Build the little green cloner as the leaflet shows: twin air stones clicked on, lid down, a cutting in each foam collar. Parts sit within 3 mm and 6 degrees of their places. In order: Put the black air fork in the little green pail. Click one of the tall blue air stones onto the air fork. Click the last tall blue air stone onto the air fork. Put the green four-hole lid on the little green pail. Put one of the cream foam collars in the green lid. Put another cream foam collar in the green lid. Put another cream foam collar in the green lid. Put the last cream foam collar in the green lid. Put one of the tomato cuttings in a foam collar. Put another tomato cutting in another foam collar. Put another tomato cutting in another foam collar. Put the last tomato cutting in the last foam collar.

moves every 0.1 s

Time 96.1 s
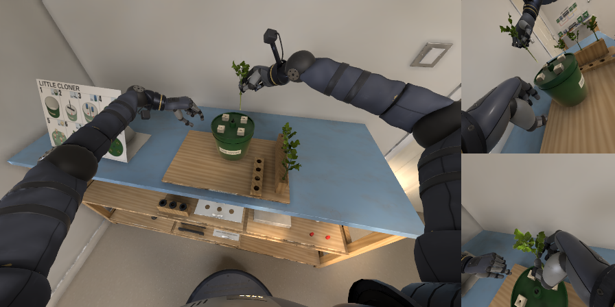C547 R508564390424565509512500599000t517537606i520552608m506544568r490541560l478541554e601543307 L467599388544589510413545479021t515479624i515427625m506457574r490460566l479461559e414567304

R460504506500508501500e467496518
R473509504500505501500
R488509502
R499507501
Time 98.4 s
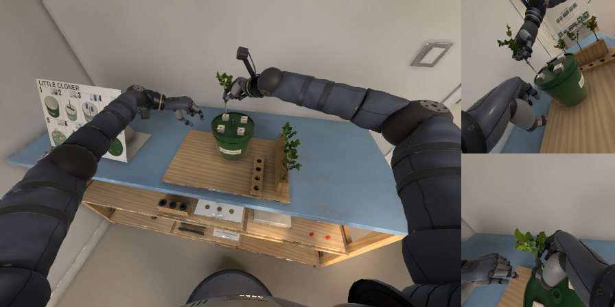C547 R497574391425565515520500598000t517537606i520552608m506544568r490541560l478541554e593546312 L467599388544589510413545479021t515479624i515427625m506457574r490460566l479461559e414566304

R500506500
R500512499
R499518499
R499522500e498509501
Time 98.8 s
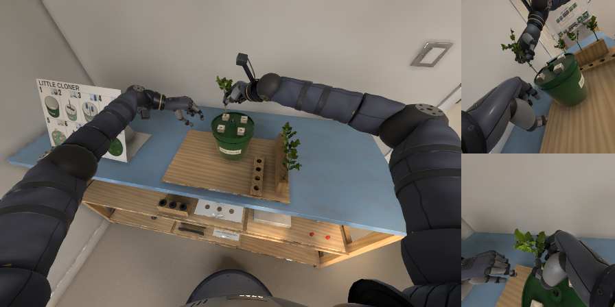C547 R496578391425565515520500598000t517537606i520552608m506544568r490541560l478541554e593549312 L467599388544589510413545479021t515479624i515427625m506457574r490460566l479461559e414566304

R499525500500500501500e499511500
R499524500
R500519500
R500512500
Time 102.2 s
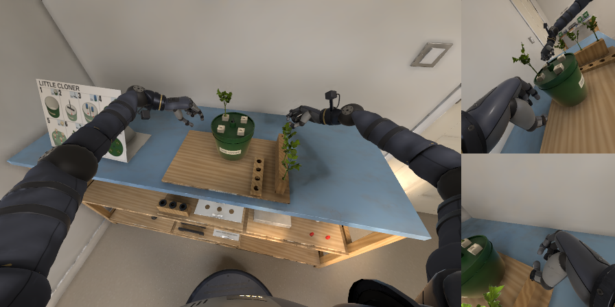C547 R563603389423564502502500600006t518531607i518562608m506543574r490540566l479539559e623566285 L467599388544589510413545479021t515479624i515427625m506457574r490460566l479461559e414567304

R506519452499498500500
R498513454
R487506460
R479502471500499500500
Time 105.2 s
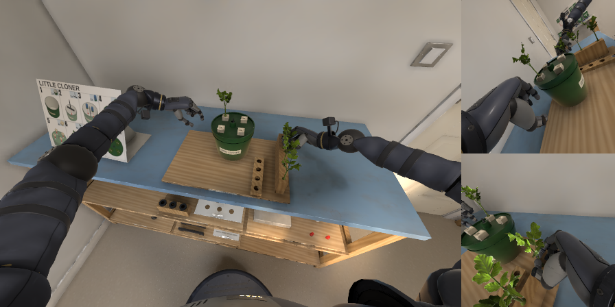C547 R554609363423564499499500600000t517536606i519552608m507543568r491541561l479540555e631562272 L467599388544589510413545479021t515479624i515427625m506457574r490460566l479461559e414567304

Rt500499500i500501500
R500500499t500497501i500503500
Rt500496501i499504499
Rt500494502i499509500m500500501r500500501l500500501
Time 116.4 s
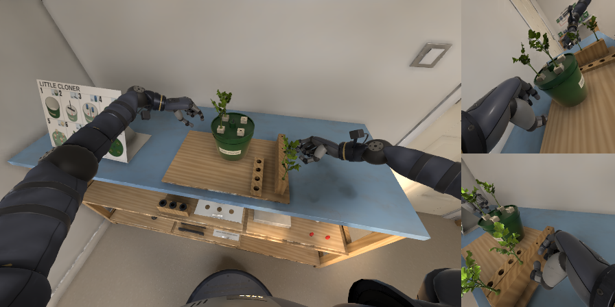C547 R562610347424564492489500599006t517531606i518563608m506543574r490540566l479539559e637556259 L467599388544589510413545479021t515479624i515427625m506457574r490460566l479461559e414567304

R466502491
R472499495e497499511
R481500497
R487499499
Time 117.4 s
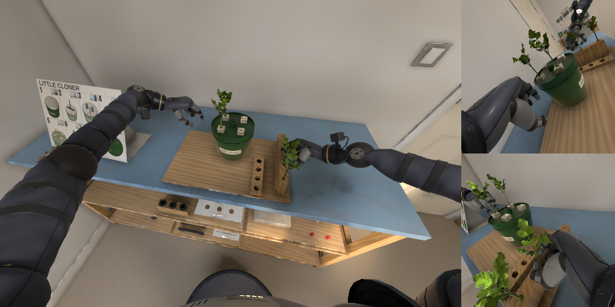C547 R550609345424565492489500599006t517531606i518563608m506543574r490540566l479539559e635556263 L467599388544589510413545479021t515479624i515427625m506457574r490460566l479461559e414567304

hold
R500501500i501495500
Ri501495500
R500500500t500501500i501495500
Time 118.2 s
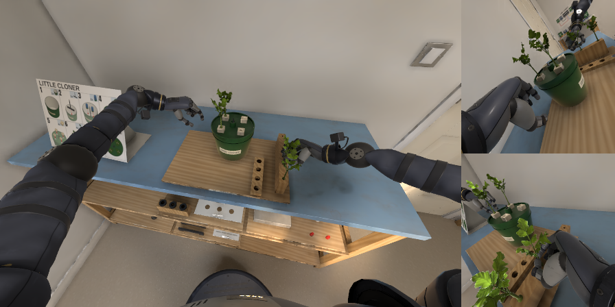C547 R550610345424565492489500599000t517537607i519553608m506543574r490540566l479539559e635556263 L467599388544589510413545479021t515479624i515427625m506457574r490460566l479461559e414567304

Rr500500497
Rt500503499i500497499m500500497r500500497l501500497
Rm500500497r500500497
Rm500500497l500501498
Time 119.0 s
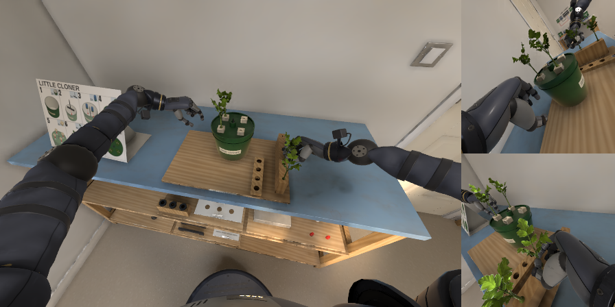C547 R550605345424565492489500599000t517537606i519552608m506543568r490541560l479540554e636555262 L467599388544589510413545479021t515479624i515427625m506457574r490460566l479461559e414567304

R500461500
R499457500
R498457501
R495457505
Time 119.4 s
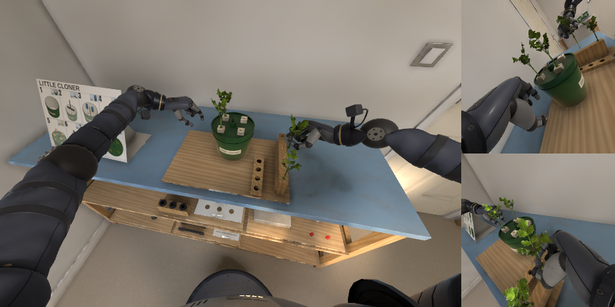C547 R550590345424565492489500599000t517537606i519552608m506543568r490541560l479540554e637551260 L467599388544589510413545479021t515479624i515427625m506457574r490460566l479461559e414567304

R491459511500502500500
R480468523500504500500e491493526 Le500500500
R471476532500506501500
R468479537500508500500
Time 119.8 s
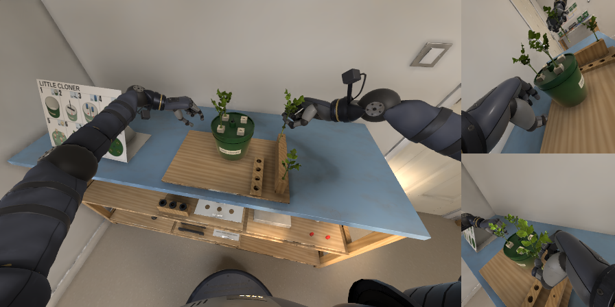C547 R542573354424564496494500600000t517537606i519552608m506543568r490541560l479540554e633549271 L467599388544589510413545479021t515479624i515427625m506457574r490460566l479461559e414567304

R468480537500509500500
R467482537500509500500
R467485537501510500500
R466489538501510500500e468490538
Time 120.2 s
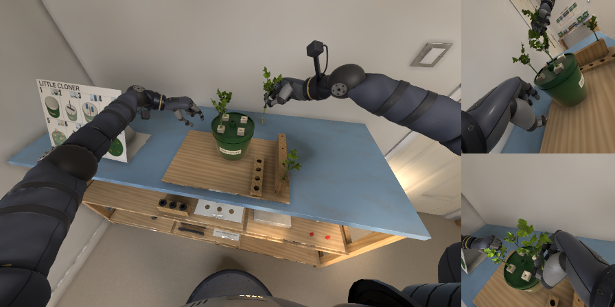C547 R530566369424565504506500600000t517537606i519552608m506543568r490541560l479540554e622546289 L467599388544589510413545479021t515479624i515427625m506457574r490460566l479461559e414567304

R467494538500509501500
R470501535500508500500
R476508528500506500500
R487510515
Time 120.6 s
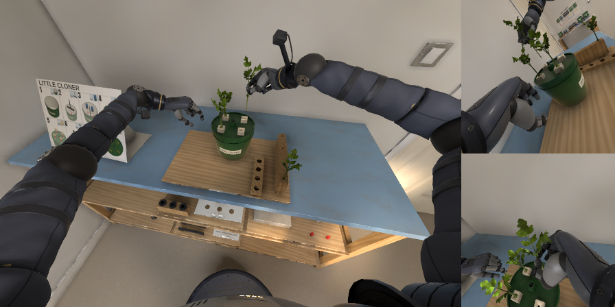C547 R516565386425564514519500598000t517537606i519552608m506543568r490541560l479540554e608544302 L467599388544589510413545479021t515479624i515427625m506457574r490460566l479461559e414566304

R497509504
R501506499501501500500
R501502499
hold
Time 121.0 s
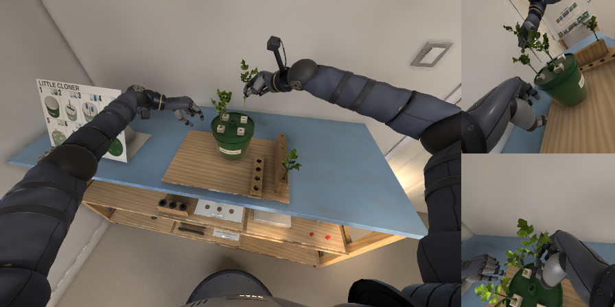C547 R515567388425564515520500598000t517537606i519552608m506543568r490541560l479540554e607545304 L467599388544589510413545479021t515479624i515427625m506457574r490460566l479461559e414566304

hold
hold
hold
R502502499
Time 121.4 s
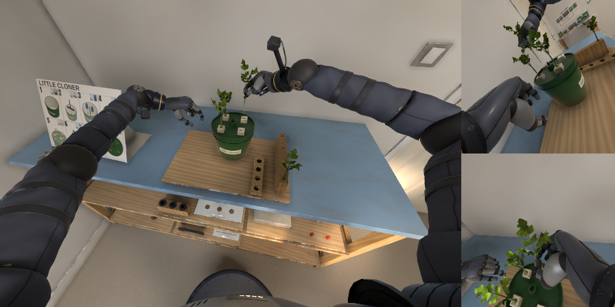C547 R515567388425564515520500598000t517537606i519552608m506543568r490541560l479540554e607545303 L467599388544589510413545479021t515479624i515427625m506457574r490460566l479461559e414566304

R503504499500500499500
R502507499
R501510499
R501511499
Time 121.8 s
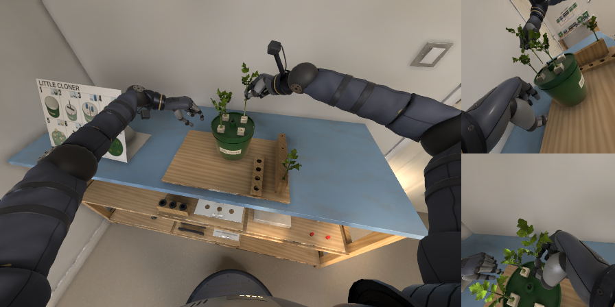C547 R516570387425565515520500598000t517537606i519552608m506543568r490541560l479540554e608546303 L467599388544589510413545479021t515479624i515427625m506457574r490460566l479461559e414566304

R500511499
R500508500
R500505500
R500502500499500500500
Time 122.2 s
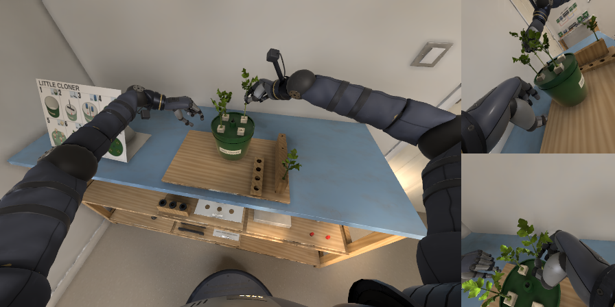C547 R516574387425565515520500598000t517537606i519552608m506543568r490541560l479540554e608548303 L467599388544589510413545479021t515479624i515427625m506457574r490460566l479461559e414566304

hold
hold
hold
hold
R499505500
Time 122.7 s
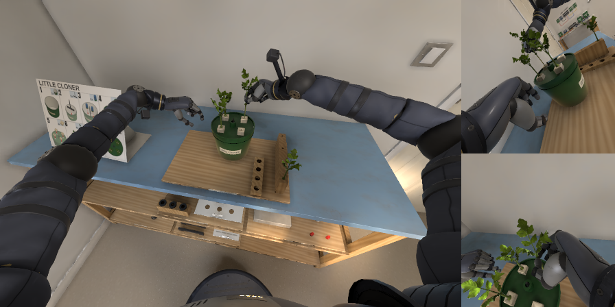C547 R516574387425565515520500598000t517537606i519552608m506543568r490541560l479540554e608548303 L467599388544589510413545479021t515479624i515427625m506457574r490460566l479461559e414566304

R499511500e500502500
R499518500e501505499
R500522500e500509500 Le499497500
R499525500501500500500e498512501
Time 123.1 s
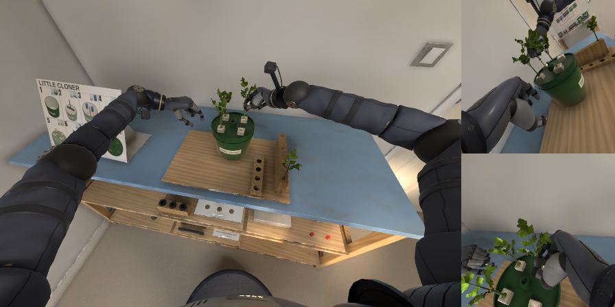C547 R515583387425565515520500598000t517537606i519552608m506543568r490541560l479540554e608551303 L467599388544589510413545479021t515479624i515427625m506457574r490460566l479461559e414566304

R499524501
R499519500
R500512500
R500505500
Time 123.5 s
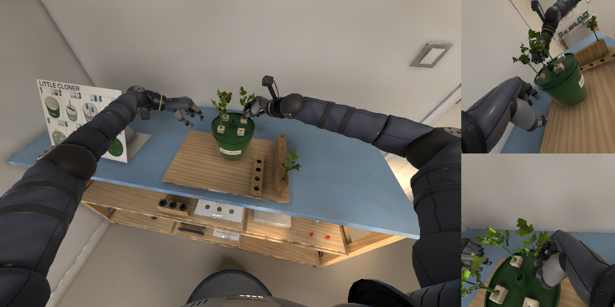C547 R515590387425565515520499598000t517537606i519552608m506543568r490541560l479540554e607555303 L467599388544589510413545479021t515479624i515427625m506457574r490460566l479461559e414566304

hold
hold
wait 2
Rt500501499i500499499
R500500501t499500500i500500501
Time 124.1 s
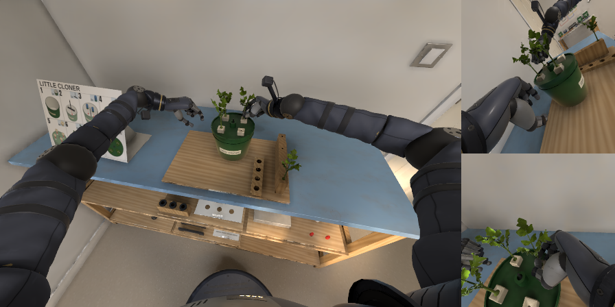C547 R515590388425565515520499598000t517537606i519552608m506543568r490541560l479540554e607556303 L467599388544589510413545479021t515479624i515427625m506457574r490460566l479461559e414566304

Rt500498500i500502500
R502500500t500497500i500503500
R507500498t500496501i499504500
R514499497t500495500i499508500m500500502r500500501l500500501
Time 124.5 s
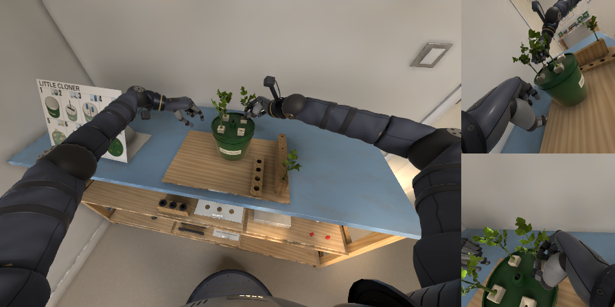C547 R517590387426565515520500598002t517533606i518556608m506543568r490541560l479540554e608555302 L467599388544589510413545479021t515479624i515427625m506457574r490460566l479461559e414566304

R524499495500498500500t500498500r500500502l500500502
R532500491500496500500m500499503r500500503
R536504485500492500500m500500502l500500502
R537509479500488500500m500501503r500500502
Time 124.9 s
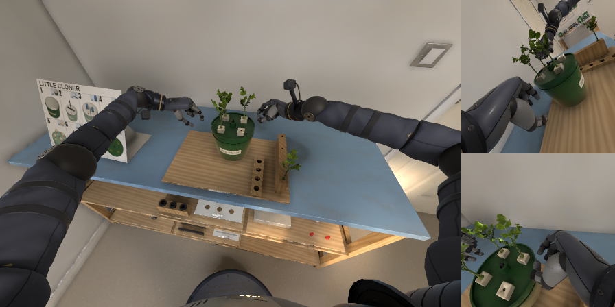C547 R531591382425565509511500599006t517532606i518562608m506543572r490541563l478540557e617553295 L467599388544589510413545479021t515479624i515427625m506457574r490460566l479461559e414566304

R538511475500486500500m500501503r500500502l500500502
R538513473500486500500
R535514470500487500500r500499501
R532515467500487501500r500499501l500499501
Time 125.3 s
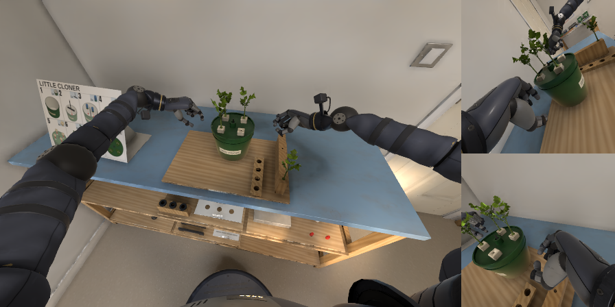C547 R547597369424565494492500600006t517532606i518562608m506544574r490540565l478540559e627556282 L467599388544589510413545479021t515479624i515427625m506457574r490460566l479461559e414566304

R526515463500488501500
R520515459500489500500l501499501
R513515456500491500500
R507515454499492500500
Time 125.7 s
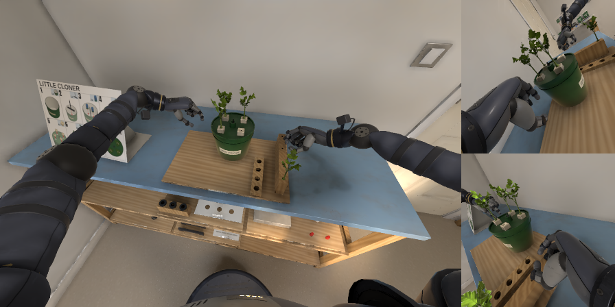C547 R554604350426565484478499598006t517532606i518562608m506544574r490540566l479539560e633559268 L467599388544589510413545479021t515479624i515427625m506457574r490460566l479461559e414566304

R503515453499492500500
R500514454500492500500
R496511459500494500500
R491508466
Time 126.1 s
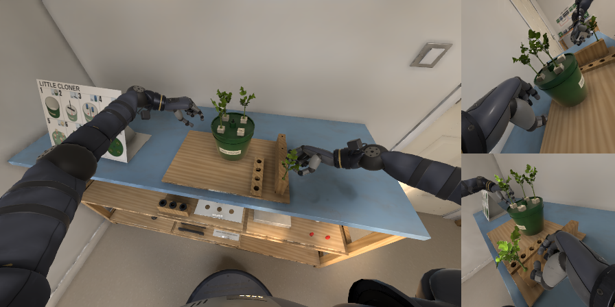C547 R554609331428565477469499595006t517532606i518562608m506544574r490540566l479539560e637556257 L467599388544589510413545479021t515479624i515427625m506457574r490460566l479461559e414566304

R486504478
R483501488
R485500494
R489500497
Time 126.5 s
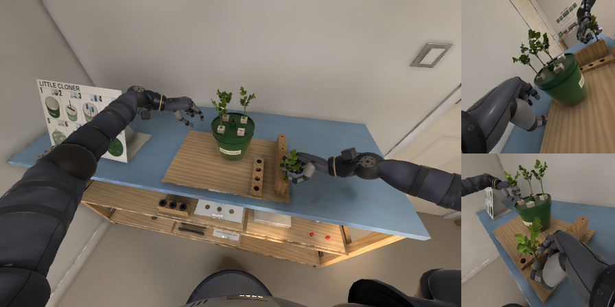C547 R548610326428565476469500595006t517532606i518562608m506544574r490540566l479539560e638556255 L467599388544589510413545479021t515479624i515427625m506457574r490460566l479461559e414566304

R495500499
hold
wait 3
Rt500505501i500495500
hold
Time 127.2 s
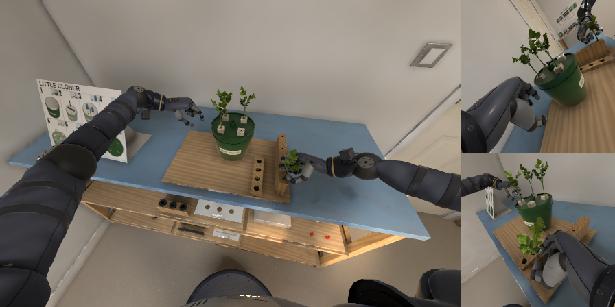C547 R547610326428565476469500595004t517533606i518561608m506544574r490540566l479539560e638556256 L467599388544589510413545479021t515479624i515427625m506457574r490460566l479461559e414566304

Ri500495500
Ri501495500
Ri501495500
Rt501501499i501495499
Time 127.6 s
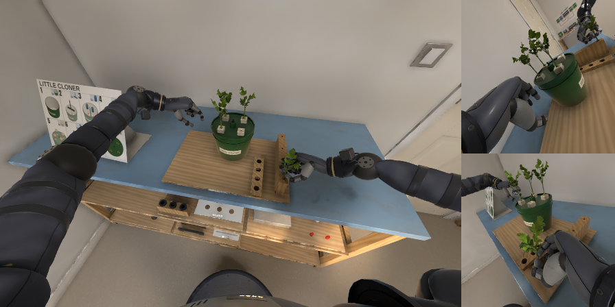C547 R547610326428565476469500595000t517537607i519555609m506544574r490540566l479539560e638556256 L467599388544589510413545479021t515479624i515427625m506457574r490460566l479461559e414566304

Rt500500499i500499499
Rt500501498i500498498m500500499r500500499l500500499
Rm500500497r500500497l500500497
Rt500502499i500497499
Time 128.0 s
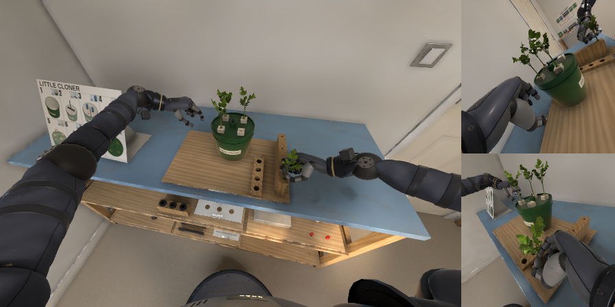C547 R547610326428565476469500595000t517536606i519553607m506544573r490540565l479539558e637556256 L467599388544589510413545479021t515479624i515427625m506457574r490460566l479461559e414566304

Rm500500497r500500497l500500497
Rm500500497r500501498
Rt501503499m500500497r500501498l500501498
Rm500500497
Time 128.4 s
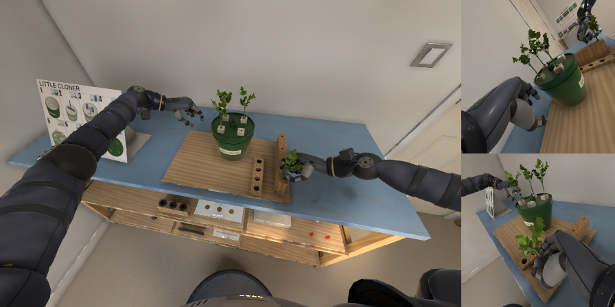C547 R547610326428565476469500595000t517537606i519552608m507544569r491541561l479540555e637556256 L467599388544589510413545479021t515479624i515427625m506457574r490460566l479461559e414566304

Rr499501498
R500495500
R500486500
R500474500
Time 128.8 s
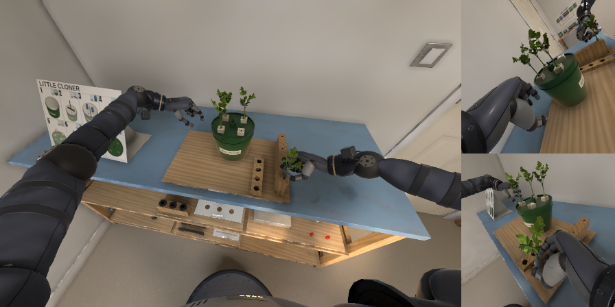C547 R546608326427565476469500595000t517537606i519552608m507544567r490541560l478540555e638555255 L467599388544589510413545479021t515479624i515427625m506457574r490460566l479461559e414566304

R500464499
R500458500
R499457501
R497458503500501501500
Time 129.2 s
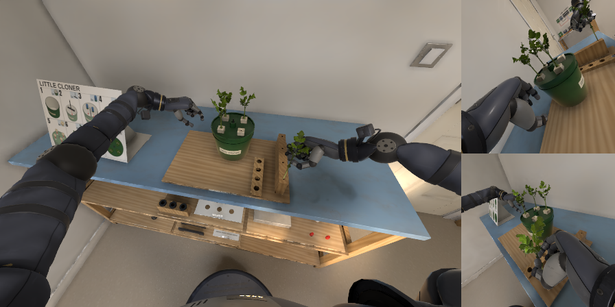C547 R546590326428565476469500595000t518537606i519552608m507544567r490541560l478540555e639551252 L467599388544589510413545479021t515479624i515427625m506457574r490460566l479461559e414566304

R494459506500504501500
R490464511500509500500
R486472515499514500500
R483479518499518500500
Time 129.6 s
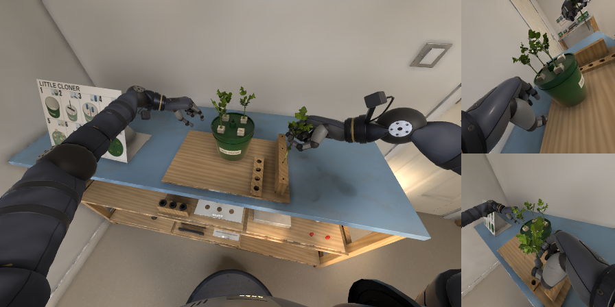C547 R543576330426565484478500598000t518537606i519552608m507544567r490541560l478540555e638551255 L467599388544589510413545479021t515479624i515427625m506457574r490460566l479461559e414566304

R480484520500519500500e494500525
R477487525500520501500e489499535
R473487531500520501500e482501546
R469488535500520500500e473505556
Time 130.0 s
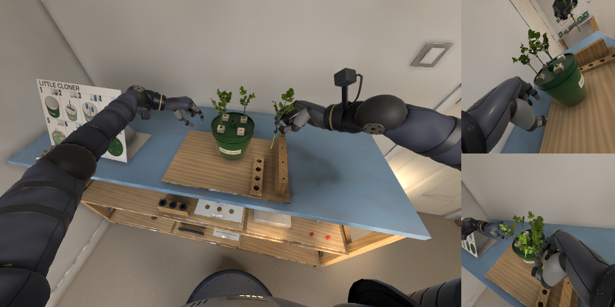C547 R533568343424565507510500600000t518537606i519552608m507544567r490541560l478540555e633551270 L467599388544589510413545479021t515479624i515427625m506457574r490460566l479461559e413566304

R467488537500520500500e468506558
R467490536500520501500e462504556
R468492535500520500500e456501553
R470497533500519500500e455499546
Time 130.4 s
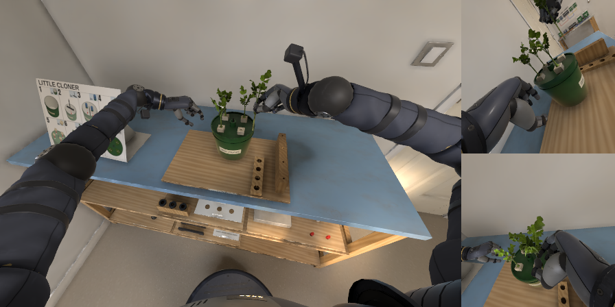C547 R519563359429564529538500593000t518537606i519552608m507544567r490541560l478540555e617552294 L467599388544589510413545479021t515479624i515427625m506457574r490460566l479461559e413566304

R473504529500517500500
R481510521500512500500
R491512510
R499509502
